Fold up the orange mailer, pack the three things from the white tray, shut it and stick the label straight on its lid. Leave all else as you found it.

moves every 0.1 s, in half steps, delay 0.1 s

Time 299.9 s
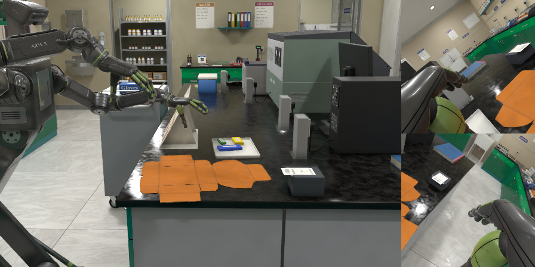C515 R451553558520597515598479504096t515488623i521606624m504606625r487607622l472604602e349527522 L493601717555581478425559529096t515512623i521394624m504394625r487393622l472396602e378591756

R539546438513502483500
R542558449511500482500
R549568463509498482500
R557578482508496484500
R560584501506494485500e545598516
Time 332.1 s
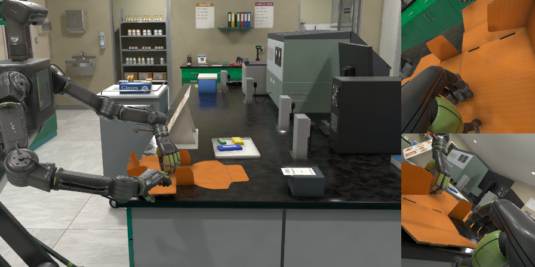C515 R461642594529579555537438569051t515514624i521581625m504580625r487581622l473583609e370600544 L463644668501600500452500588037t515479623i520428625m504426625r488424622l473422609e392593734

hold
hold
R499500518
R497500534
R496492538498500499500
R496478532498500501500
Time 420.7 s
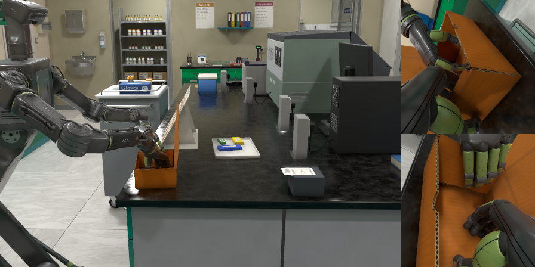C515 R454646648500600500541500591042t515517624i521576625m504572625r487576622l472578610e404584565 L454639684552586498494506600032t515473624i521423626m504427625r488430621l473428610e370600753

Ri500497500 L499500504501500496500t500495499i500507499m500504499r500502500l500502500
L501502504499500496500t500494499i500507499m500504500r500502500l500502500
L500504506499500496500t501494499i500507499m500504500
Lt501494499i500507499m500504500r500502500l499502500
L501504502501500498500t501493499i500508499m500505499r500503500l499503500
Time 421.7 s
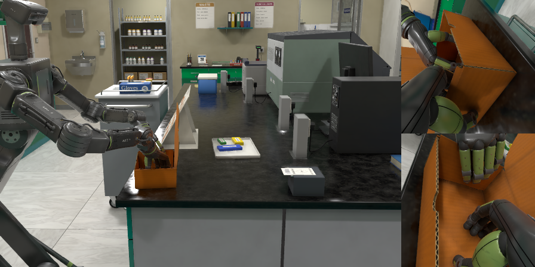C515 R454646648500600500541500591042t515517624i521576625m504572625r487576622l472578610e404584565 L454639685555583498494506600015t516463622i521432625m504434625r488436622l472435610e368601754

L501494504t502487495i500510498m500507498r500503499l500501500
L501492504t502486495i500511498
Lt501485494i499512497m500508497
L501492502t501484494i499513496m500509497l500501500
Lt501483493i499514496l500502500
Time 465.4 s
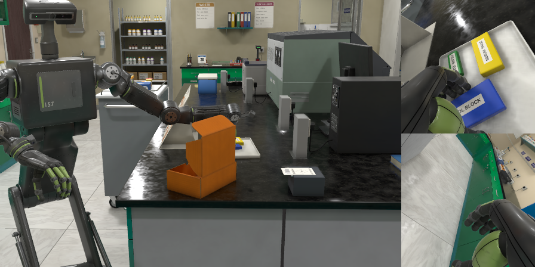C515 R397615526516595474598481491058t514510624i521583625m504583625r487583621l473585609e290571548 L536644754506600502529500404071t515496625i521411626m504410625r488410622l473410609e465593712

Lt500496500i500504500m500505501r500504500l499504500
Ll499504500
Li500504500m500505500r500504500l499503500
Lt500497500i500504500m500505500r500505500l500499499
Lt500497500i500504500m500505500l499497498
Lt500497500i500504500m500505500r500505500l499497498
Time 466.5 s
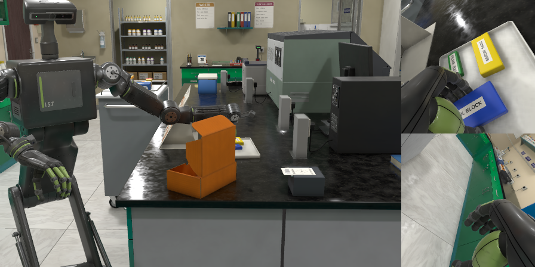C515 R397615526516595474598481491058t514510624i521583625m504583625r487583621l473585609e290571548 L536644754506600502529500404054t515491625i521422626m504422625r488422622l472410609e465593712

Lt501479497i500507499m500502499r500502499
Lt501477497i500509499m500504499l500501500
Li499512498m500506499r500502500
Lt500479497m500507499r500503500
Ll500501500
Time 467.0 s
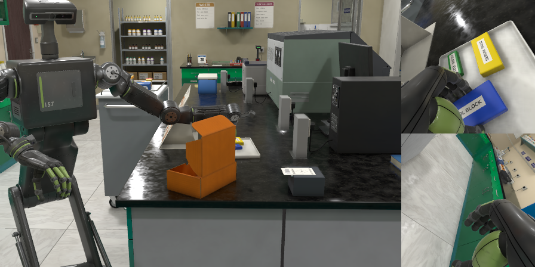C515 R397615526516595474598481491058t514510624i521583625m504583625r487583621l473585609e290571548 L536644754506600502529500404051t516487624i521422625m503421625r487422622l472411609e465593712

Ll500502501
hold
L498494499
L498486499m501506499l500499500
L498474501
L499462502
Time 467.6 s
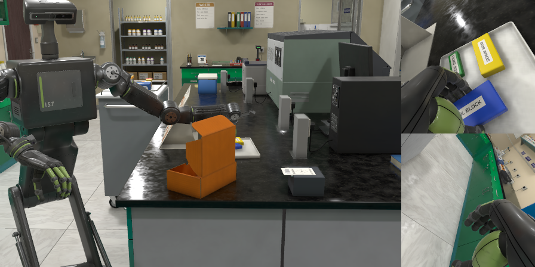C515 R397615526516595474598481491058t514510624i521583625m504583625r487583621l473585609e290571548 L536642754506600502529500404051t516487624i520422625m504422625r487422622l472412610e465593712

L500450500t499479497l500498499
L498448499
L498466499
hold
hold
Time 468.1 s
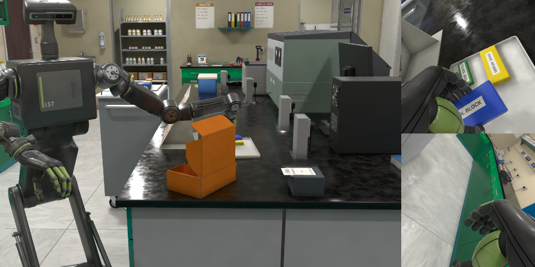C515 R397615526516595474598481491058t514510624i521583625m504583625r487583621l473585609e290571548 L536632754506600502529500404051t515488625i521422625m504421625r487422622l473414610e465592713

hold
hold
hold
L499498502
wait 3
L491506471500516500500
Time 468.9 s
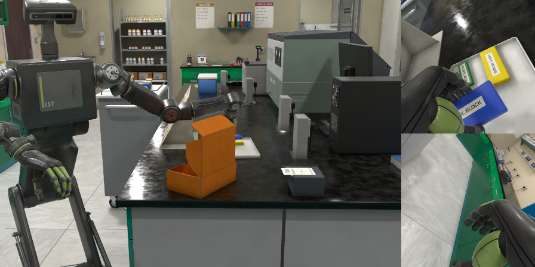C515 R397615526516595474598481491058t514510624i521583625m504583625r487583621l473585609e290571548 L536632755506600502529500404051t515488625i521422625m504421625r487422622l473414610e465592713

L482510442500532500500
L475510429500538500500
L477504432500536500500
L477502432500536500500
L477500432498538499500
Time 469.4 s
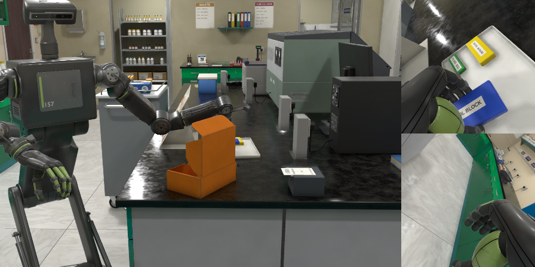C515 R397615526516595474598481491058t514510624i521583625m504583625r487583621l473585609e290571548 L531633737507600500497501400051t515488625i521422625m504421625r487422622l473414610e452607711

L475496431498538501500e460530504
L474492433499536502500t498479497i501511499m500506499r501503499e465522505
L476490434500536500500e468520502
L476490434500536500500e470518502
L474490435500536500500
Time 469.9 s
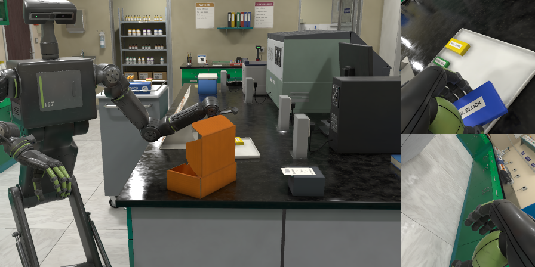C515 R397615526516595474598481491058t514510624i521583625m504583625r487583621l473585609e290571548 L524631718507600498462501407051t514488624i522422626m504421625r488421621l473413610e443613712

L474486435498538499500
L474484435498538501500t501479497r500503500
L474484435499536502500
L473484437500536500500
L475482438498536499500
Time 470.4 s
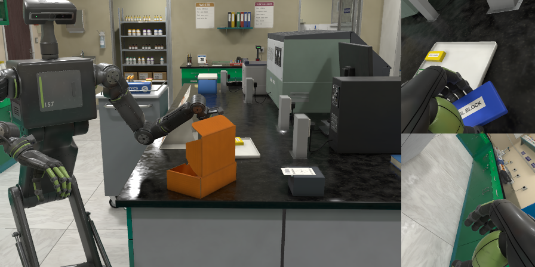C515 R397615526516595474598481491058t514510624i521583625m504583625r487583621l473585609e290571548 L517627700505600496432501426051t514488624i522422626m504421625r488421622l473413610e437616712

L473480437498536501500e495500505
L473480437499538502500e498498506
L475480438500538500500t502479497i499511498e501498502
L475480438500536500500e504500499
L473478437500536500500e507498498
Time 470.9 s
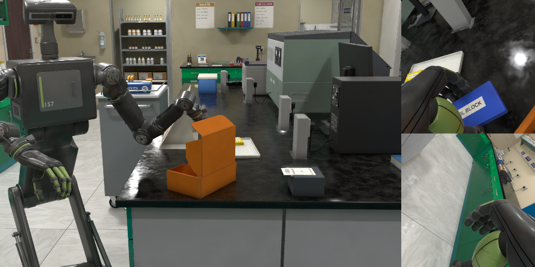C515 R397615526516595474598481491058t514510624i521583625m504583625r487583621l473585609e290571548 L511621682503600494411500454051t515488625i521422625m504421625r488421622l473413610e437616713

L473480437498536499500
L473482437498538501500
L476482436499538502500
L478482436500536500500
L476488436500536500500
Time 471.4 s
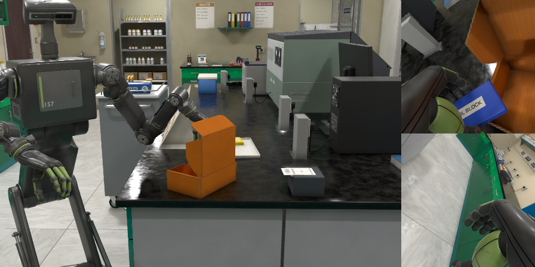C515 R397615526516595474598481491058t514510624i521583625m504583625r487583621l473585609e290571548 L504616664501600494401500488051t515488625i521422625m504421625r488421622l473413610e440615710

L476492434498536499500
L481498433498536501500
L485508432498538501500
L490522435500538500500
L498538446500536500500
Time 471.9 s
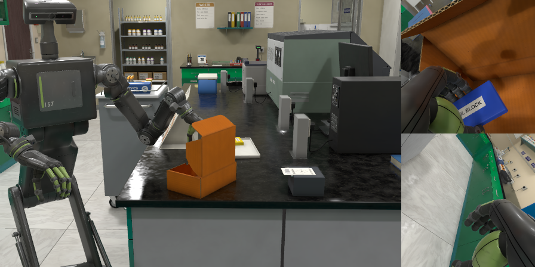C515 R397615526516595474598481491058t514510624i521583625m504583625r487583621l473585609e290571548 L499617646498600494403500523051t515488625i521422625m504421625r488421622l473412610e443615706

L507552458498536499500
L513562474498536499500
L518568488498536499500
L523568498498536499500
L526566505498534499500
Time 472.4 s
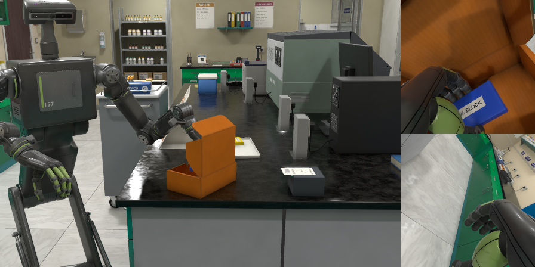C515 R397615526516595474598481491058t514510624i521583625m504583625r487583621l473585609e290571548 L503633639496600494417500555051t515488625i521422625m504421625r488421622l473412610e441615710

L515558506500520500500
L505548505500506500500
L499532502
L499520502t501484498i500509499m500505499l500499500
L499510502t500494500i500503500m500502500r500501500
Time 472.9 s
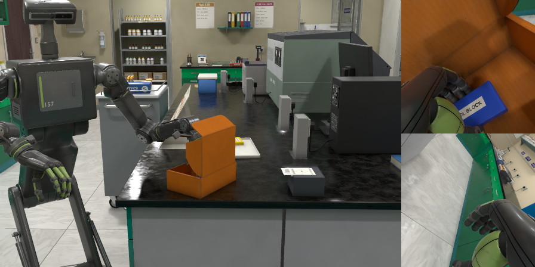C515 R397615526516595474598481491058t514510624i521583625m504583625r487583621l473585609e290571548 L505644639495600495422500563051t515488625i521422625m504422625r488422622l473412610e439615712

Lt500501500i500499500m500499500r500499500
Lt500503500i500497500m500496500r500496500l500497499
Lt500504500i500495500m500494500r500494500l500496498
Lt500504500i500494500m500494500r500494500l500497499
Lt500501500i500496500l500501500
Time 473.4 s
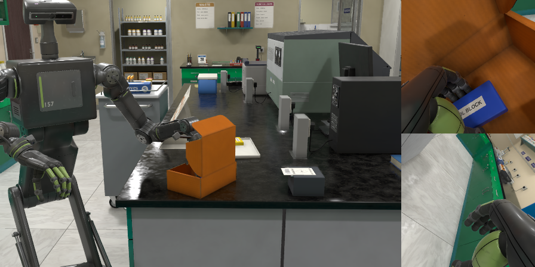C515 R397615526516595474598481491058t514510624i521583625m504583625r487583621l473585609e290571548 L505644639495600495422500563061t515492625i521416625m504417625r488416622l473409609e439615712

Lm500496501l499503501
hold
Lt500499500
Lm501497500l500501500
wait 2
L500478500m500499500
L496450499r500499500l500499500
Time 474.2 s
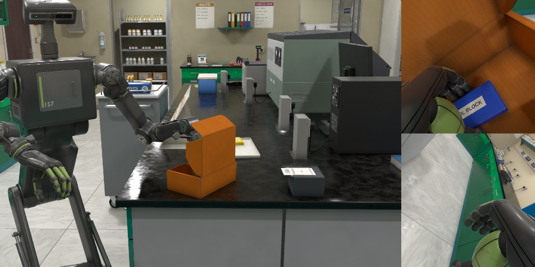C515 R397615526516595474598481491058t514510624i521583625m504583625r487583621l473585609e290571548 L505644639495600495422500562063t515492625i521415625m505413625r488415622l472413609e440615712

L484424490502496499500m500501500
L469412484507492498500
L464406488511488497500
L465408501512488495500
L476414527512488495500
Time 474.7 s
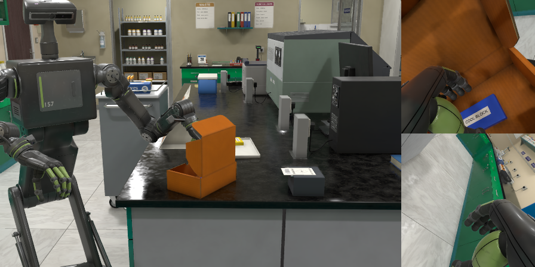C515 R397615526516595474598481491058t514510624i521583625m504583625r487583621l473585609e290571548 L499621637498600500418498557063t515492625i521415625m505413625r488414622l472412609e448611708

L487426550513486497500
L501448575513486497500
L511472590511486497500e510460571
L519492598513486497500e503446598
L525502600514486495500e486460585
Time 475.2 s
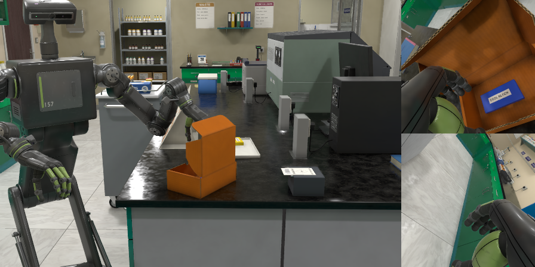C515 R397615526516595474598481491058t514510624i521583625m504583625r487583621l473585609e290571548 L498607655501599511411496545063t515492625i521415625m505413625r488414622l472412609e453601721

L526512596512486495500
L527520594512486495500
L529526595514486495500
L529530595514486495500
L530534591514486495500
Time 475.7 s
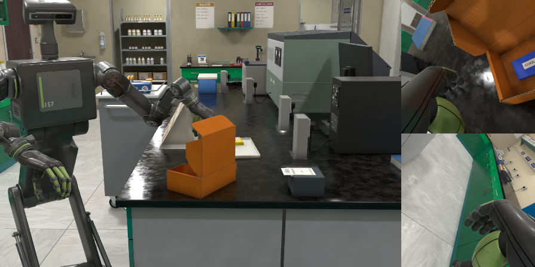C515 R397615526516595474598481491058t514510624i521583625m504583625r487583621l473585609e290571548 L506611682503597523405496532063t515492625i521415625m505413625r488414622l472412609e442601733

L530536591514486495500
L530538591512486495500
L530538589512486493500
L533538587514486493500e471508509
L533540587514484495500
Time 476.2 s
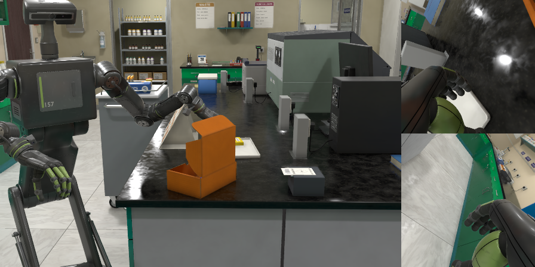C515 R397614526516595474598481491058t514510624i521583625m504583625r487583621l473585609e290571548 L514621707504594534402497519063t515492625i521415625m505413625r488414622l472412609e432602738

L535538588512484495500
L537536588512486495500
L541532587514486495500
L545528587514486493500
L550524586512486493500
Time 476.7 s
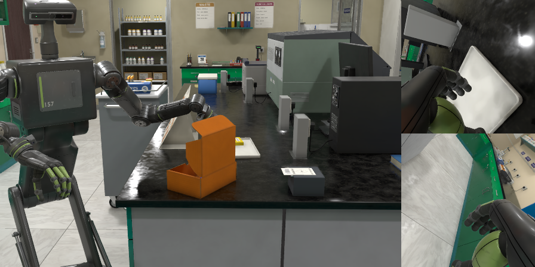C515 R397614526516595474598481491058t514510624i521583625m504583625r487583621l473585609e290571548 L525630732501589546400499504063t515492625i521415625m505413625r488414622l472412609e431602739

L552518584512486495500
L557510583512486495500e540476498
L559504582514486493500e547472496
L562498579514486493500e554470490
L560494570510488494500
